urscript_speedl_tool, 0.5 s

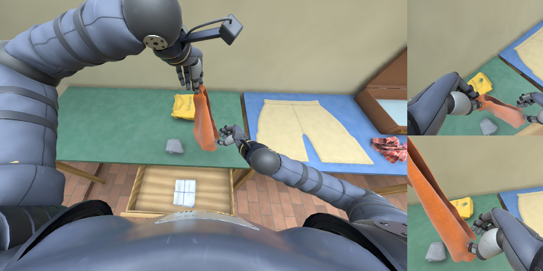R 64 473 286, -66 71 26, 36 0 93, 23, tips 15 28 124, 21 66 125, 4 66 125, -13 67 122, -27 68 109. L -18 261 327, 9 100 -1, -14 0 -99, 0, tips 15 -40 126, 22 -50 126, 4 -51 126, -13 -47 122, -27 -49 109. Base. Head 3 58. Camera 1525, 0 85 53, 100 0 0

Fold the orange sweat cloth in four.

speedl(in_tool([0.017, 0.004, 0.007, 0.00, 0.00, 0.00]), a=5) # right
rq_move(195) # right
set_thumb([0.000, 0.000, 0.000]) # right
set_index([0.000, 0.000, 0.000]) # right
set_middle([0.000, 0.000, 0.000]) # right
set_ring([0.000, 0.000, 0.000]) # right
set_little([0.000, 0.000, 0.000]) # right
speedl(in_tool([0.000, 0.000, 0.000, 0.00, 0.00, 0.00]), a=5) # left
rq_move(255) # left
set_thumb([0.000, 0.000, 0.000]) # left
set_index([0.000, 0.000, 0.000]) # left
set_middle([0.000, 0.000, 0.000]) # left
set_ring([0.000, 0.000, 0.000]) # left
set_little([0.000, 0.000, 0.000]) # left
set_base([0.000, 0.000, 0.000])
set_head([0.00, 0.00])
